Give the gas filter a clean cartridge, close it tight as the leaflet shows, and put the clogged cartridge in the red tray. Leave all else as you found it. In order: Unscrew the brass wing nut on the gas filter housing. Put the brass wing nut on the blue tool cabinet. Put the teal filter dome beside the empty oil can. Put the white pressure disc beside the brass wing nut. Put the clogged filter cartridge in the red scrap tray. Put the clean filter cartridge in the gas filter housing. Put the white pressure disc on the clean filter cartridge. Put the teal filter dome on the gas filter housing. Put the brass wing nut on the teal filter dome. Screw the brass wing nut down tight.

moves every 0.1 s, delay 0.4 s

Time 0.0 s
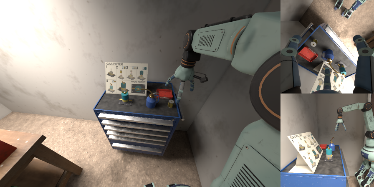C540 R554581356500600500402500482142t500418647i571541647m429541647e549511270

hold
B505502499
B516506496
B531511493
B543515490
B549517489
B548517490
B540514491
B527509494
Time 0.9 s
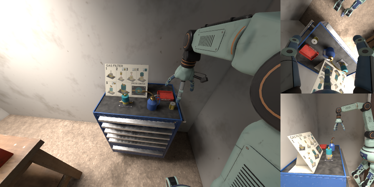C540 R554581357500600500402500482142t500418647i571541647m429541647e549511271

B512504497
hold
hold
hold
hold
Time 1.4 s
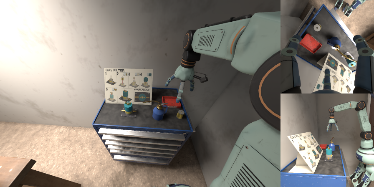C540 R554581356501600500402501482142t500418647i571541647m429541647e550511269

hold
hold
hold
hold
hold
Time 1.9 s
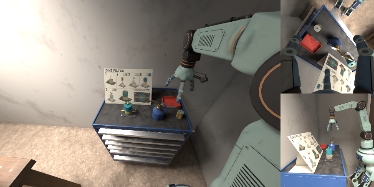C540 R554581356500600500402500482142t500418647i571541647m429541647e549511270

hold
hold
hold
hold
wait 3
R496488501
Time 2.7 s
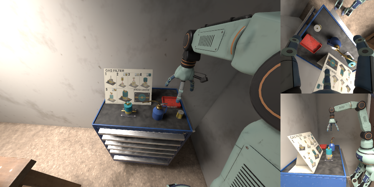C540 R554581356500600500402500482142t500418647i571541647m429541647e549511270

R488478502t500505500i495497500m505497500
R472482504t500512500i490494500m510494500
R456492506t500511500i490494500m510494500
R446505508t500509499i491495499m509495499
R443516509t500506500i491495500m509495500
R443523509t500505500i490495500m510495500
R444526509t500506500i490494500m510494500
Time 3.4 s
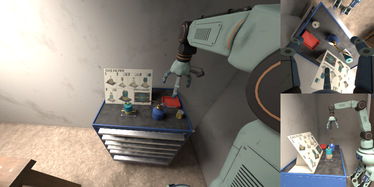C540 R543574358501600500402501482126t500429647i561535647m439535647e547512272

R445526509t500507500i490494500m510494500
R445526508t500508500i490494500m510494500
R444527509t500508500i490494500m510494500
R444528509t500508500i490494500m510494500
R446529508t500509500i490494500m510494500
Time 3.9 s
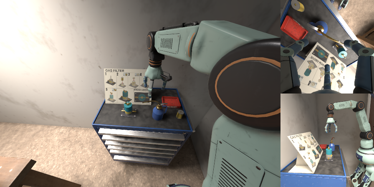C540 R512585363501600500402501482097t500439647i547527647m453527647e539516281

R451529507t500509500i495497500m505497500
R462527506t500511500i495497500m505497500
R476522505t500512500
R489513503t500502500i495497499m505497499
R497506500t500509497i485491495m515491495
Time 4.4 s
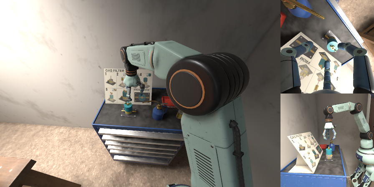C540 R483600367501600500402501482066t500453647i533519647m467519647e526525293

Rt500506500i496498500m504498500
Rt500504500
Rt500503501
Rt500504499i496498499m504498499
Rt500511497i486492494m514492494
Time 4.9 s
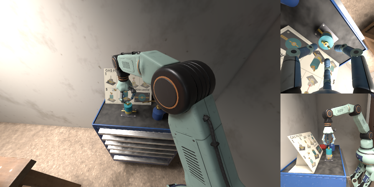C540 R476606368500600500402501482040t500466645i522513645m478513645e522529296

Rt500501500i501501500m498501500
hold
Rt500496502
R501502500i504502501
R506513498
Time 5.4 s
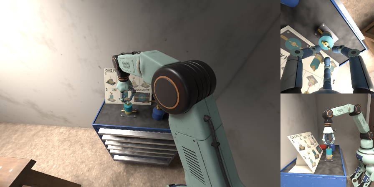C540 R477606368500600500402500482028t500474645i518510644m482510644e522529296

R510523496
R508523496
R504518498
R503510497
R502503495
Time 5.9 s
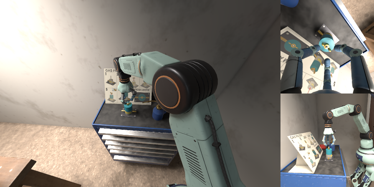C540 R479612368500600500402500482044t500470647i526515646m474515646e523528296

R495500491
R486500490
R485500501
R490500515m503502500
R495500523
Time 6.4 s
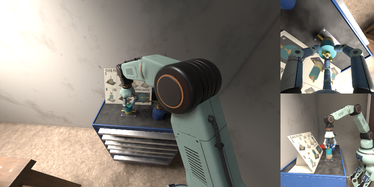C540 R479617365500600500402500482044t500470647i526515646m474515646e523527295

R499500523500500501500
R508500513
R518500501
R523499493
R521499489
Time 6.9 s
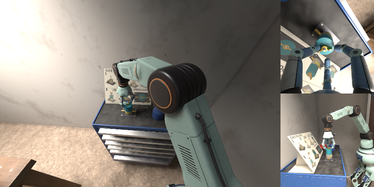C540 R475616372500600500402500482045t500469647i526515646m474515646e519533300

R507500486
R492500484i501495500
R483500484
R480500487
R484500501i500501500
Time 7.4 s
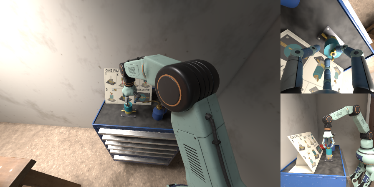C540 R483616368499600500402500482045t500470647i526517647m474515646e524528296

R490500515i500501500
R495501523
R499500524
R508500514
R518500500
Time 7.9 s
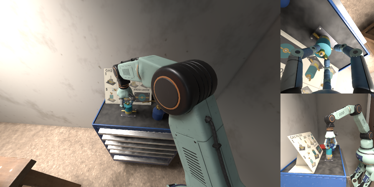C540 R475616368500600500402500482045t500469647i526515646m474515647e521530297

R523499492
R521499489
R507500486
R492500484i501495500
R483500484
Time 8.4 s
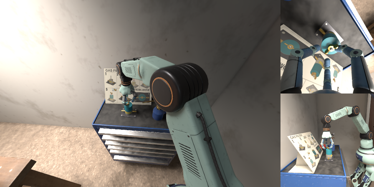C540 R481616371500600500402500482045t500470647i524519646m474515647e523530299

R480500488i500499500
R484500501
R490500515m503503500
R495500523
R499500524
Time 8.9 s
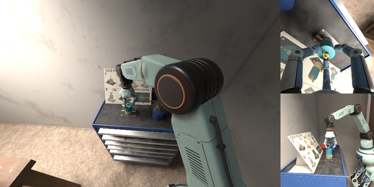C540 R478616364500600500402500482045t500470647i526515647m471513647e523527294

R508500514
R518500501
R523499492
R521499489
R507500486i501496500
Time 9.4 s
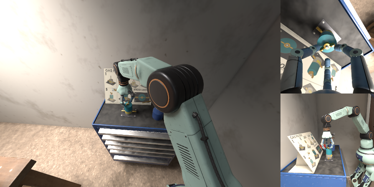C540 R476616372500600500402500482044t500470647i526515647m474516647e520533300

R492500484i501495500
R483500484i500498500
R480500487m501501500
R484500501i500501500m502503500
R489500515m503503500
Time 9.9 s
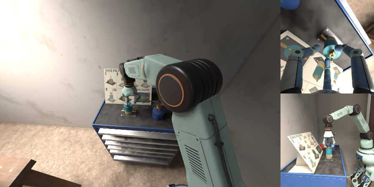C540 R482616367500600500402500482045t500470647i526515647m473514647e524527295

R495501523
R498500524
R499500515m500499500
R499500505
hold
